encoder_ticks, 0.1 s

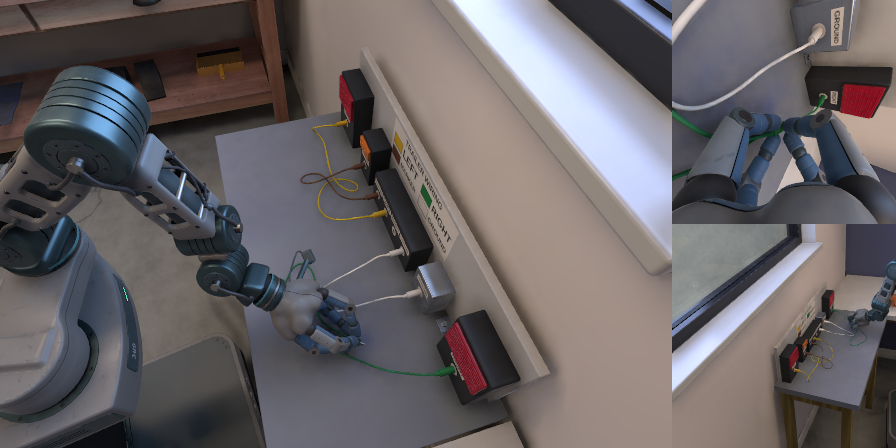R joints -71 95 43 128 22 -44 72, 521 -130 849, 61 -56 -55, -19 -79 59, 11, tips 0 -18 157, 12 0 154, 0 12 154, -20 0 156. Torso joints 589. Base. Camera 410 -312 1556, 23 49 -84, 91 -41 0
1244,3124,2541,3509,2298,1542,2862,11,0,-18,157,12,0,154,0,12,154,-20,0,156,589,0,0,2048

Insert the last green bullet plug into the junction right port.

1250,3112,2478,3550,2164,1520,2700,0,0,-13,155,11,0,154,0,11,154,-12,0,153,589,0,0,2048
